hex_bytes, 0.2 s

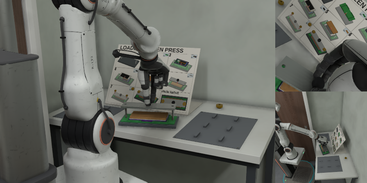R 30 420 1357, -1 100 1, 23 -1 97, 20, tips 22 44 176, 34 86 178, 9 85 178, -14 61 79, -31 60 72. Base. Camera 519, -1 27 96, 100 3 0

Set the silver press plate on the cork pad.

8007FF822800800800F64800800800800800800800800800800800800800800800800800800
